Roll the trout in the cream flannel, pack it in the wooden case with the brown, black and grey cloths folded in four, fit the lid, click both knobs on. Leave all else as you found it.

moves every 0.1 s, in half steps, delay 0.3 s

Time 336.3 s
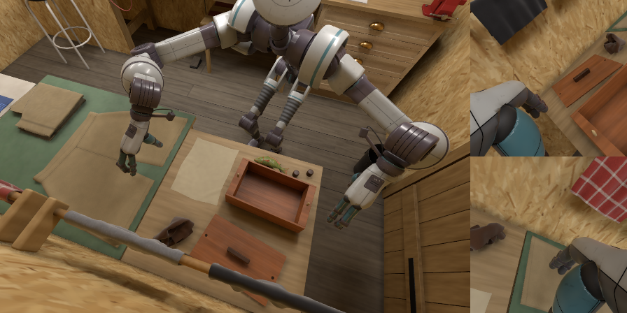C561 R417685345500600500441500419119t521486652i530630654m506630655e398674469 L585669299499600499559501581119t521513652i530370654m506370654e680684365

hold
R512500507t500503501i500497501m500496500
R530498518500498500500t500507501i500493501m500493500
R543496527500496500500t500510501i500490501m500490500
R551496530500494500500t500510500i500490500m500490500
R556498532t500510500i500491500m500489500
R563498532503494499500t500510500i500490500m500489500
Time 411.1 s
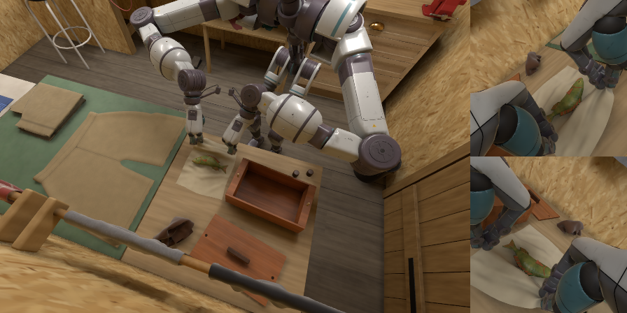C561 R461706380500600499491499400000t520549654i531562655m506562654e397655503 L497706370500600500551500586000t519451653i530439654m506436654e609653332

Li500497500
R500500500 Lt502496499
Lt502497499i501497500
Li501496500
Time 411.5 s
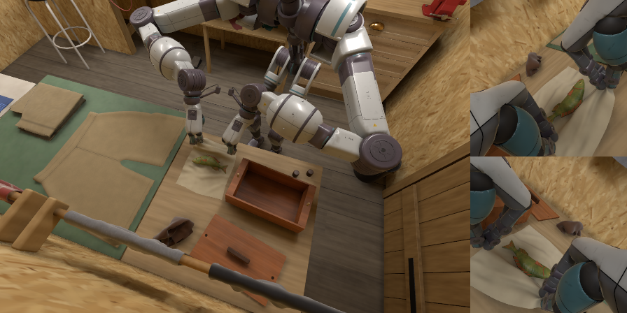C561 R461706380500600499491499400000t520549654i531562655m506562654e397655503 L497705370500600500551500586000t519451653i530439654m506437654e609653332

L499502504t502501500i501490502m500496500
L497506507t501511500i502483502m500486501
L496508509t501521500i501475501m500481500
L496508511t501520500i499479499m500485499
L498510512m500488500
L498512512i499495499
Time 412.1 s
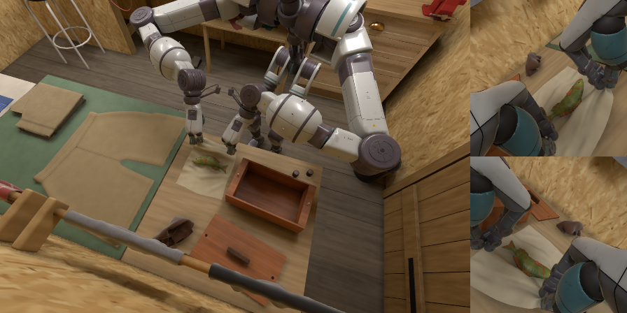C561 R461706380500600499491499400000t520549654i531562655m506562654e397655503 L496706371500600500551500586008t520457653i532428657m506428655e608654332

L498514512
L496516511
L497516507t500499500
L499516504t501499500i499501500
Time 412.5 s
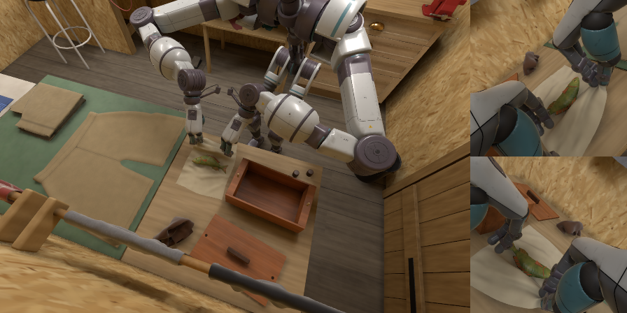C561 R461706380500600499491499400000t520549654i531562655m506562654e397655503 L496708374500600500551500586040t521473653i530411655m506413655e606656333

L499516502
L499518502
L500516500e502504501
L502516501e502502501
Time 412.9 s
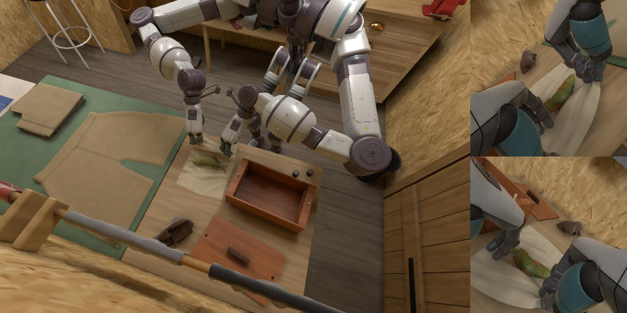C561 R461706380500600499491499400000t520549654i531562655m506562654e397655503 L495712375500600500551500586040t521473653i530412655m506412655e605659333

L502516501e502504501
L500516500
L500512500
L500510500
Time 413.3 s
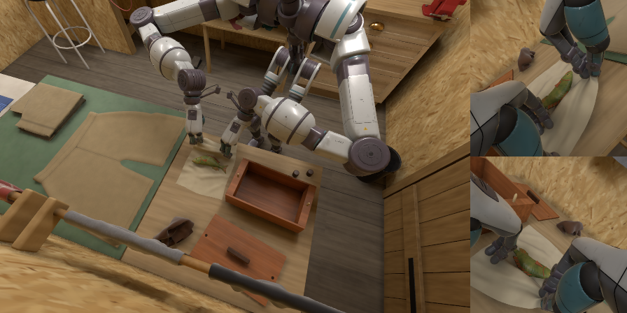C561 R461706380500600499491499400000t520549654i531562655m506562654e397656503 L495716375500600500551500586040t521473653i529412655m506412655e605660334

L500508500
hold
Li501499500
Lm500499500
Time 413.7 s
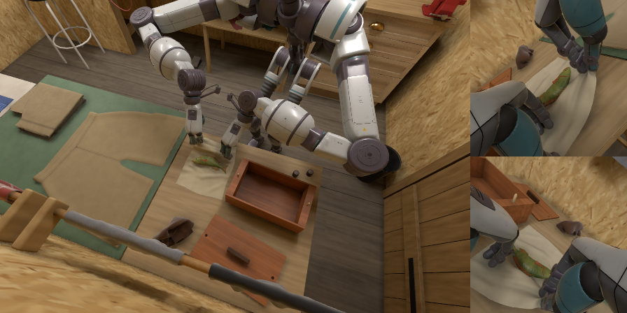C561 R461706380500600499491499400000t520549654i531562655m506562654e397656503 L495718375500600500551500586040t521473653i529413655m506412655e606661334

hold
Lt500498500i500502500m500503500
Lt500496500i500504500m500505500
Lt500496500i500505500m500505500
Lt500496500i500505500m500505500
Lt500497500i500505500m500505500
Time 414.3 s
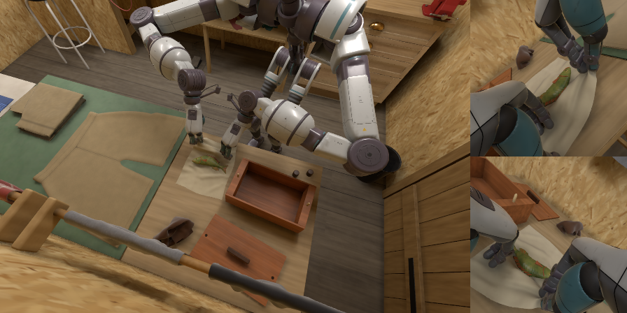C561 R461706380500600499491499400000t521549654i531562655m506562654e397656503 L495718375500600499551501586036t522471653i530414655m506415655e606661334

Lt500497500i500505500m500505500
Lt500497500i500505500m500505500
Lt500496500i500505500m500505500
Li500506500m500505500
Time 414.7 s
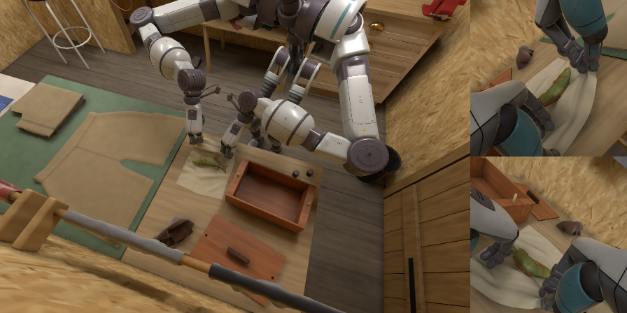C561 R461706380500600499491499400000t521549654i531562655m506562654e397656503 L495718375500600499551501586025t522466653i530419655m506422655e606661334

Lt500496500i500506500m500505500
Lt499496500i500506500m500506500
Lt499496500i500507499m500506499
Lt500496500i500507499m500506499
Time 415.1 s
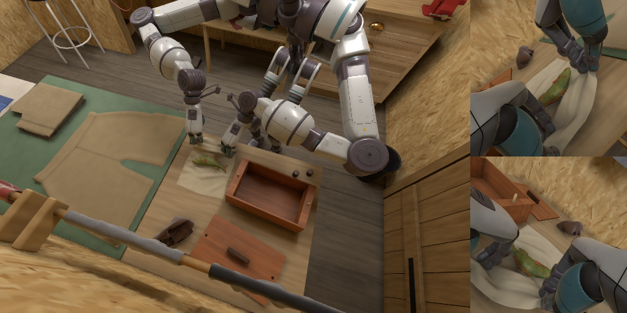C561 R461706380500600499491499400000t521549654i531562655m506562654e397656503 L495718375500600499551501586015t522462653i530425655m506428655e606661334

Lt500496500i500506500m500505500
Lt500495500i500504500m500504500
Lt500495500i500505500m500505500
Lt500495500i500506499
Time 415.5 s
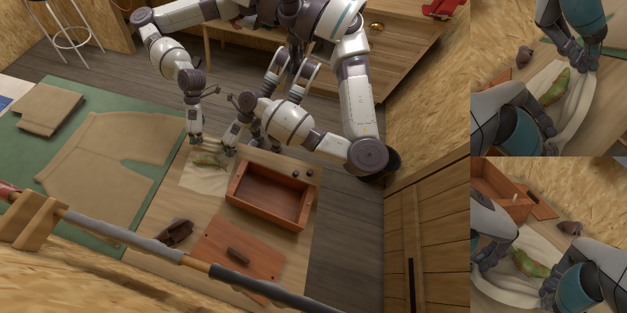C561 R461706380500600499491499400000t521549654i531562655m506562654e397656503 L495718375500600500551500586004t521458653i530432655m506434654e606661334

Lt500495500
Lt500494500
Lt501492498i499506498m500502499
Lt502481493i499515494m501506497
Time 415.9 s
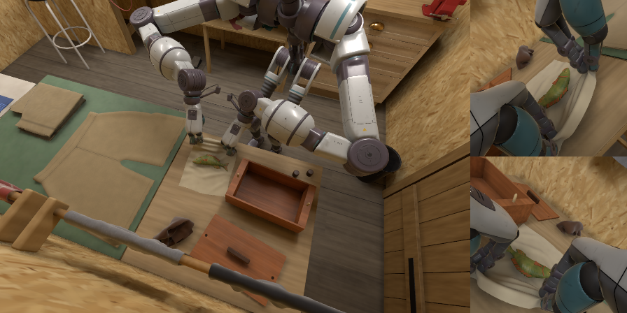C561 R461706380500600499491499400000t521549654i531562655m506562654e397656503 L495718375500600500551500586000t521454654i530435655m506439654e606661334

Lt503471488i498522491m501510495
Lt504469487i498523490
hold
hold
hold
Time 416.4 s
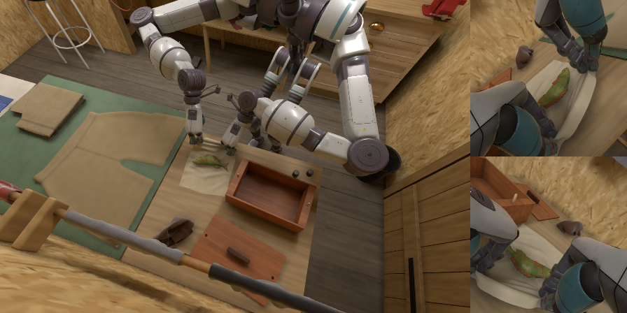C561 R461706380500600499491499400000t521549654i531562655m506562654e397656503 L495718375500600500551500586000t521452654i533437655m506441654e606661334

hold
L501496498
L501488498
L499482497
L499478497
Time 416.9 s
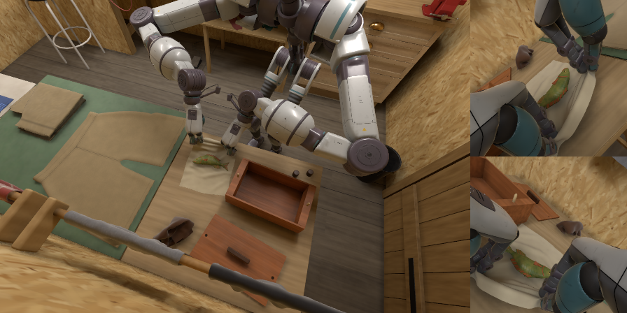C561 R461706380500600499491499400000t521549654i531562655m506562654e397656503 L495718375500600500551500586000t521452654i531437655m506441654e606661334

L499476497
L500476496
L500474489e501480496
L500476487e504478495
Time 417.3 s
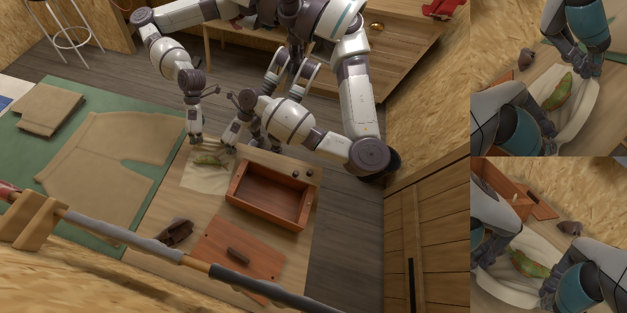C561 R461706380500600499491499400000t521549654i531562655m506562654e397656503 L495713375500600500551500586000t521452654i531437655m506441654e606659333

L501478485e508482497
L503480486e510486497
L503482486
L500488487
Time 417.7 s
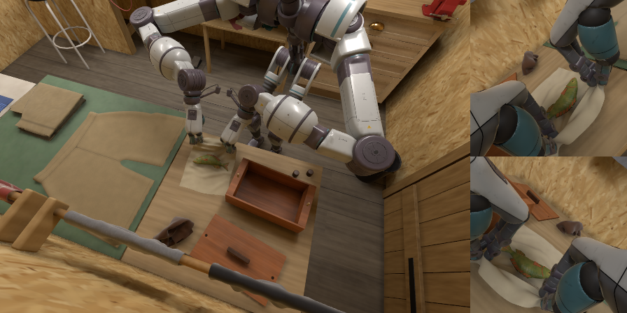C561 R461706380500600499491499400000t521549654i531562655m506562654e397655503 L495707372500600500551500586000t521452654i531437655m506441654e607655333

L499492491
hold
hold
hold
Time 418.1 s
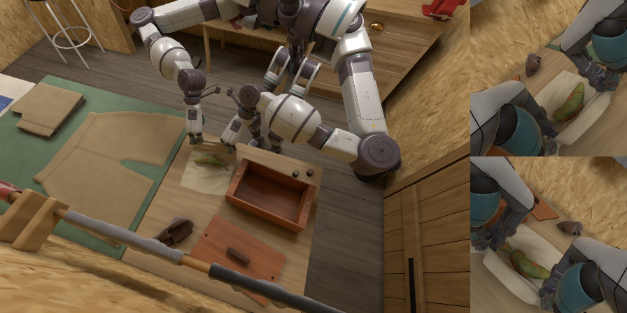C561 R461706380500600499491499400000t521549654i531562655m506562654e397655503 L495705370500600500551500586000t521452654i531437655m506441654e608653332

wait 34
R498494493 L498496493
R497488486 L497490486
R494486481 L496488481
R494490481 L495490479
R493492478 L494492476
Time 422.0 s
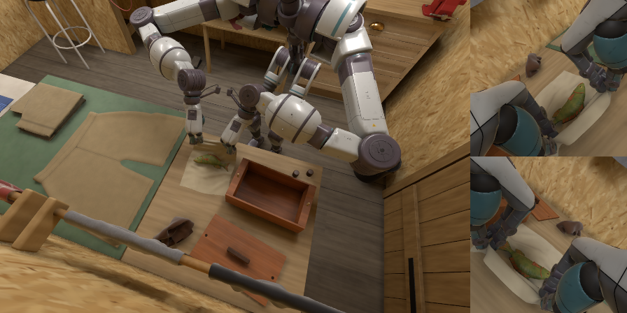C561 R461705379500600499491499400000t521549654i531562655m506562654e397655502 L495704369500600500551500586000t521452654i531437655m506441654e609652332

R492494476 L495496474
R492500471e500494477 L494502472e509492499
R492504469 L494506472e509492499
R492508469 L494508472
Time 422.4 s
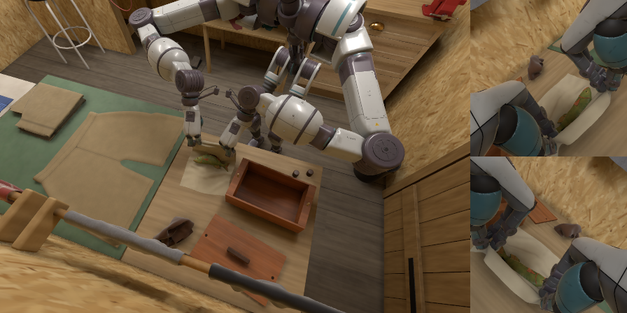C561 R460703374500600499491499400000t521549654i531562655m506562654e398655498 L494702363500600500551500586000t521452654i531437655m506441654e610651332

R492512469 L494512472
R492514471 L493516474
R493514474 L494516476
R494516476 L495518479
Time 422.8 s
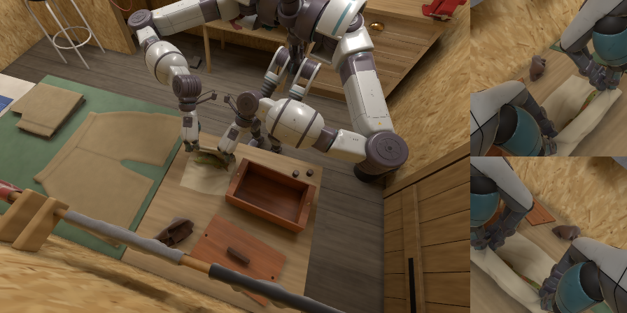C561 R458705367500600500491500400000t521549654i531562655m506562654e398654492 L492704357500600500551500586000t521452654i531437655m506441654e612650332

R495518479 L494520481
R494518481 L496520483
R496518483 L497520486
R495516485 L498520489e502502501
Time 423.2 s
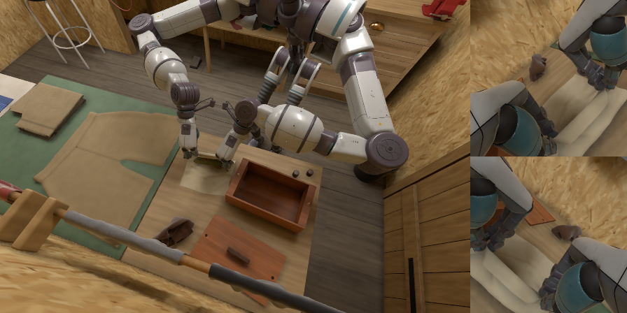C561 R457708362500600500491500400000t521549654i531562655m506562654e399656489 L491708353501600500551500586000t521452654i531437655m506441654e613652332

R495514490 L497518490
R498508495
L501502498
hold
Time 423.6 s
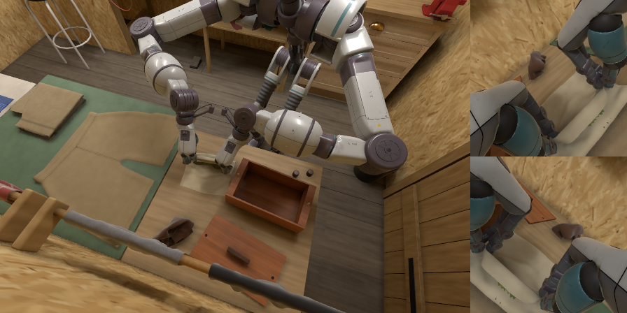C561 R456712359500600500491500400000t521549654i531562655m506562654e400658486 L490712350500600500551500586000t521452654i531437655m506441654e613653333

L500500500
hold
R498500499t504527488i498483492m501494496 Lt504474489i497517492m501505496
Rt502508495i499502499m500507499 Lt502492496i498498500m500492500
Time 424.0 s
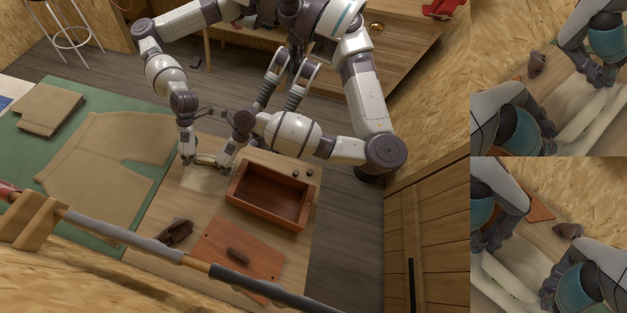C561 R456712358500600499491499400000t521549654i531562655m506562654e400658486 L490713349500600500551500586000t521452654i531437655m506441654e614653333

Rt501487499i499517501m500522501 Lt501513499i500483500m500478502
Rt500478500i499521500m500518500 Lt503520501i502478500m500474502
Rt501476502i499521500m500518501 Lt501523501i501478500m500481500
Rt500488501 Lt500512500i500488499m500491499
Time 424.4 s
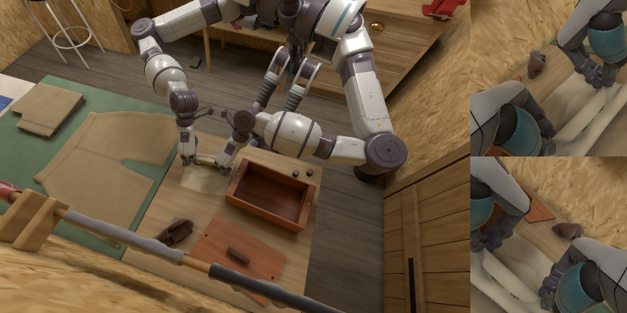C561 R456712358500600499491499400000t520550652i531566655m506566653e400658486 L490713349500600500551500586000t519451652i528434655m506435654e614653333

Ri500505499 Lt500503500i500497499
hold
hold
hold
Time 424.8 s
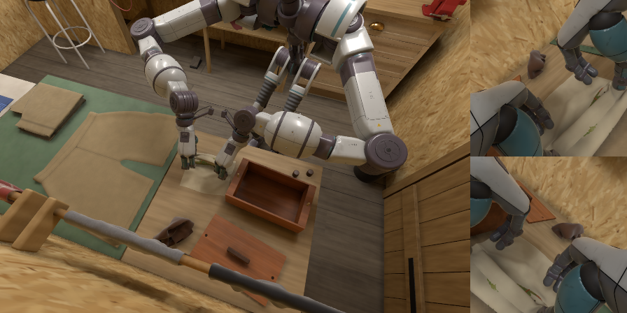C561 R456712358500600499491499400041t522527653i530588655m506588654e400658486 L490713349500600500551500586040t521473653i530412654m505412654e614653333

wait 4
R500488500 L500488500
R501476498 L499478497
R500470496 L498472495
R498472493 L498472493
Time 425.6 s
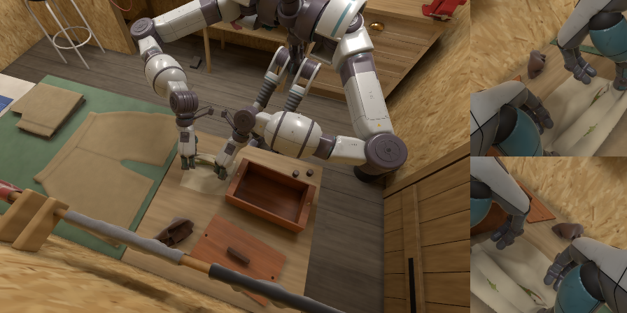C561 R456711358500600499491499400041t522527653i530589654m506588654e400658486 L490711349500600500551500586040t522472653i530412654m505412654e614653333

R496476488 L496472488
R494480483 L494476483
R492484476 L492480476e497482497
R492488471 L490484470e497482497
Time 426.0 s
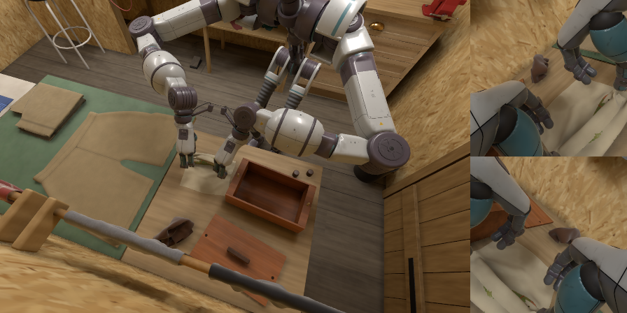C561 R455705356500600499491499400041t522527653i530589654m506588654e400655485 L490705347500600500551500586040t522472653i530412654m505412654e614650332

R490492470 L490488470
R491496473 L493494474
R496498483 L496496483
hold
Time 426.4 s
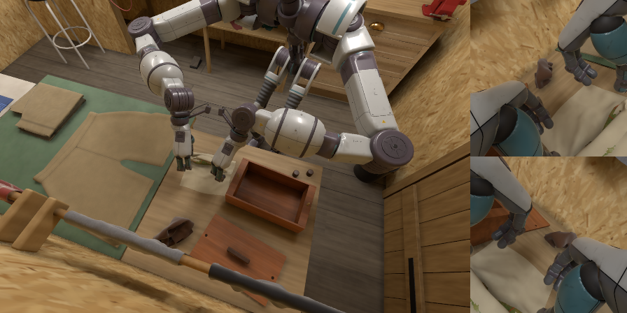C561 R453702350500600500491500400041t522527653i530589654m506588654e401654480 L488702341500600500551500586040t522472653i530412654m505412654e613647331

hold
hold
R497502490t500503500m500498500 L497502492
R496504481m499500500 L494502483
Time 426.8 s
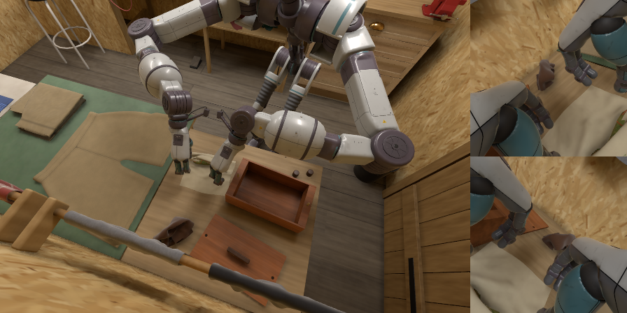C561 R453702349500600499491499400041t522527653i530589654m506588654e401654478 L487701340500600500551500586040t522472653i530412654m505412654e613647331

R496508477500502500500t500508499i500497500m500498500 L490502475
R495510474500504500500t500501500i500500501m500499500 L489500472
R495512473500504500500t499500500i500501500 L489500472
R497512475499504502500t500497500i500499500 L489500472e496494499
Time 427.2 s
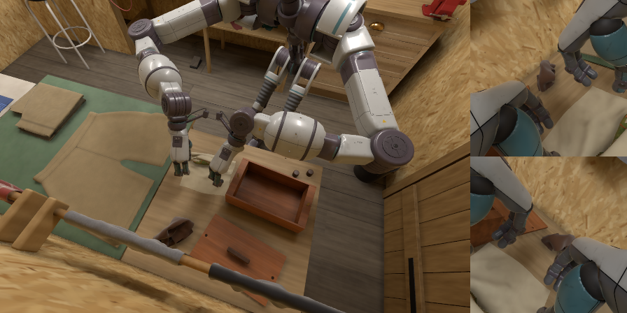C561 R452703346500600499491499400036t522531653i530588654m506587654e402654476 L486702336500600500551500586040t522472653i530412654m505412654e613647331

R495516479499504502500t500498500 L490502470e496494499
R496520481 L489502472e496496499
R497524486500502500500 L491504473
R500524489 L490506475
